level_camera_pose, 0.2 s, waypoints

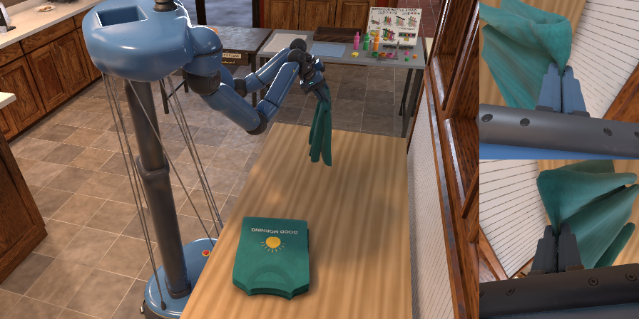R 330 799 1529, 56 82 -10, -81 57 14, 8. L 354 798 1657, 57 82 -10, 81 -58 -14, 6. Base. Camera 2034, -3 58 81, 100 4 0
R583700632556582490419557514008 L588700664557582490581442486006 B500500500

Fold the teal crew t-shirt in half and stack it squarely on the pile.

L588700664557582490580442486008 B500504471
